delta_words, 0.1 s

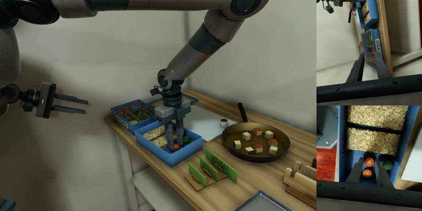R 21 482 713, 0 100 0, 79 0 61, 35. L -338 355 840, 82 44 37, -39 89 -22, 30. Base. Camera 512, -4 41 91, 100 9 0

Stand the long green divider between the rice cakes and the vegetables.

R right 11 up 39 near 10 cw 1 L right 0 B500500500
